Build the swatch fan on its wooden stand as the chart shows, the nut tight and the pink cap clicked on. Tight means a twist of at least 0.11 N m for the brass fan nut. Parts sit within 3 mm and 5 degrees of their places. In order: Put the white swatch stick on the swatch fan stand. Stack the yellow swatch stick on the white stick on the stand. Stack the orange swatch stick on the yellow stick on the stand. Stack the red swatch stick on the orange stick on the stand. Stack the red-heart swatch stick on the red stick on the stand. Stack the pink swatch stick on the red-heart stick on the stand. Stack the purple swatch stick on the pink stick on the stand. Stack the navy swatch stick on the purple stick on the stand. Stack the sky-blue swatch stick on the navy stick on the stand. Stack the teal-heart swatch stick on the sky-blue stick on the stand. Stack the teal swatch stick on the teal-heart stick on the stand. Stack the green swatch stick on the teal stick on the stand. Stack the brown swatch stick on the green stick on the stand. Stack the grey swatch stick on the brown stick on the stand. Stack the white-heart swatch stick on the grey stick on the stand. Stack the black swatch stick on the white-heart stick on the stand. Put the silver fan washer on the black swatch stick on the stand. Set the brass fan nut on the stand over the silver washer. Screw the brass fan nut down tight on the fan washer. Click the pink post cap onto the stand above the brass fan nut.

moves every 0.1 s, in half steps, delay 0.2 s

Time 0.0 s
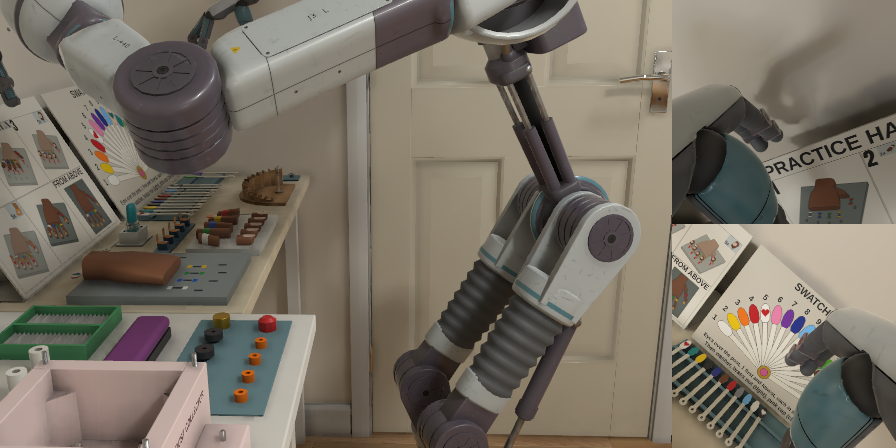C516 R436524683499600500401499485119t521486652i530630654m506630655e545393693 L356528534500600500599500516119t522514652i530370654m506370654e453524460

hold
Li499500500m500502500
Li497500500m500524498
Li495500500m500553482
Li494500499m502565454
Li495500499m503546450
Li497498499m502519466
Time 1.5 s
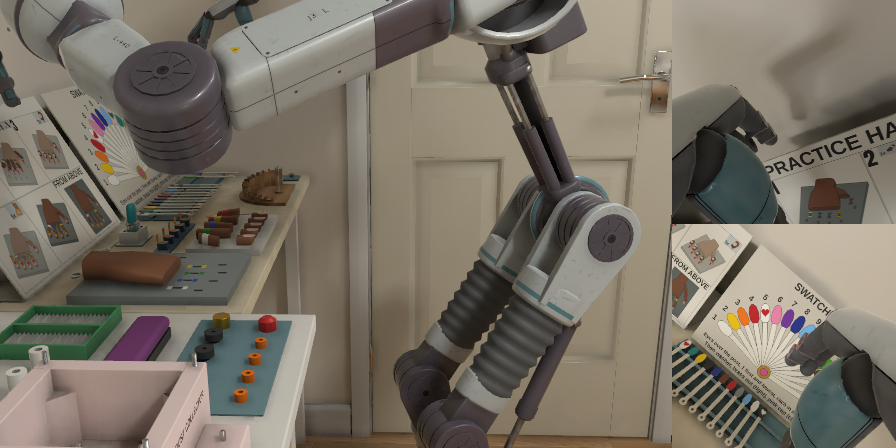C516 R436524683499600500401499485119t521486652i530630654m506630655e546393694 L356528534500600500599500516086t522514652i522370653m508445593e453524460

hold
hold
hold
B499501499
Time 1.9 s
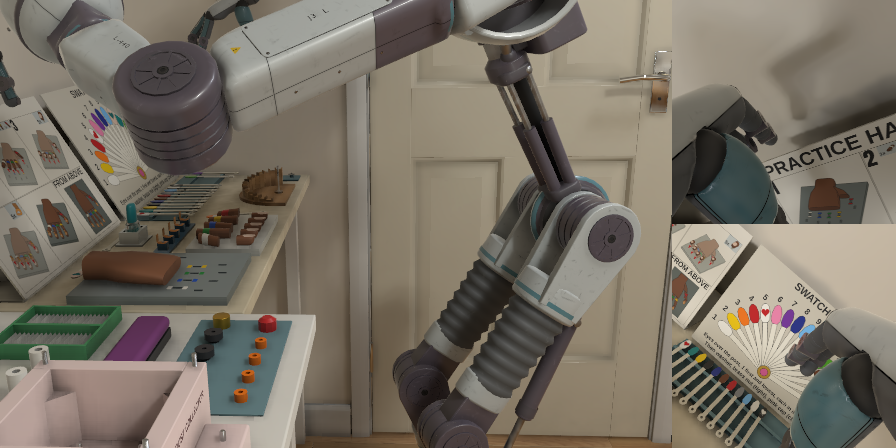C516 R436524683499600500401499485119t521486652i530630654m506630655e546394695 L356528534500600500599500516086t522514652i522370653m508445593e453524460

B494504493
B487509482
B478516471
B470522461
B464528452
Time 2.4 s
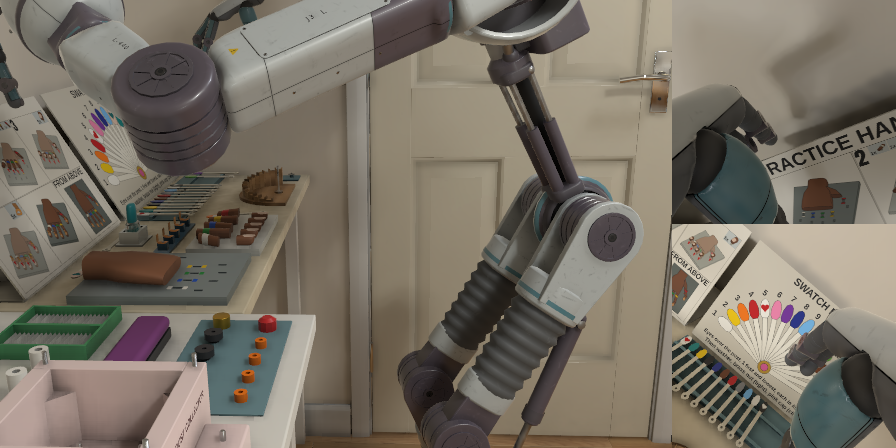C516 R441524685500600500401500487119t521486652i530630654m506630655e552394694 L357529537500600501599499514086t522514652i522370653m508445593e453524462

B459532444
B455535439
B452537435
B451539433
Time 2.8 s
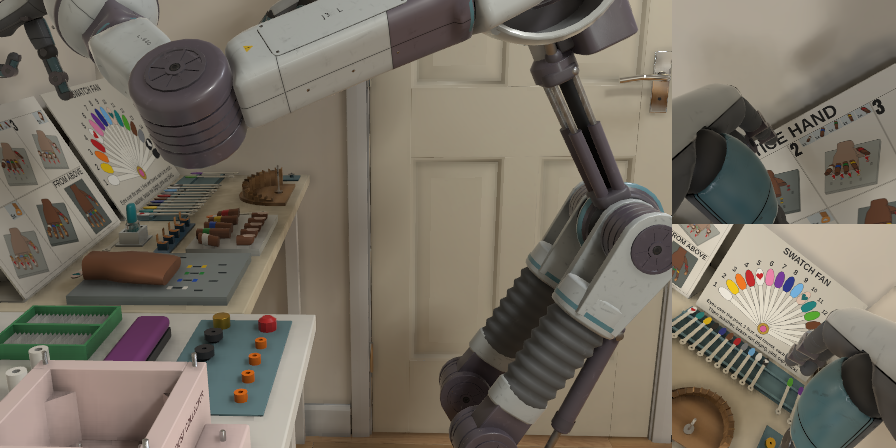C516 R476524691499600500400499501119t521486652i530630654m506630655e587395685 L372528557500600500600500500086t522514652i522370653m508445593e456524469

B452539433
B453537436
B456535440
B460531446
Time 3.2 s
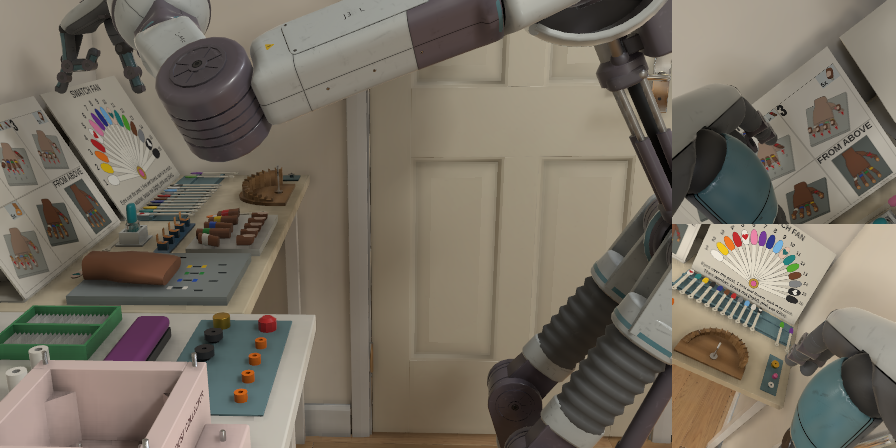C516 R526524692499600500402499521119t521486652i530630654m506630655e634395663 L398528581500600500598500480086t522514652i522370653m508445593e462524478

B466527453
B472521462
B479515471
B487509482
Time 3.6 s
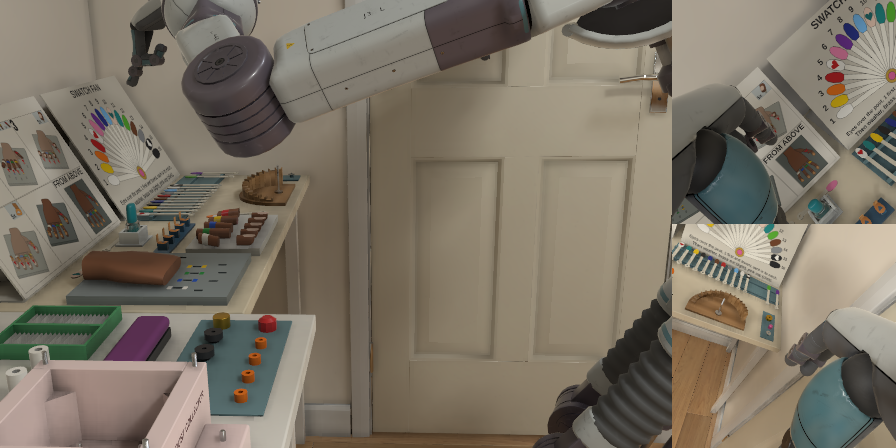C516 R567523684498600500407498537119t521486652i530630654m506630655e668395638 L422527595500600500593500464086t522514652i522370653m508445593e468524484

hold
hold
B500500500
R499502502500500500500
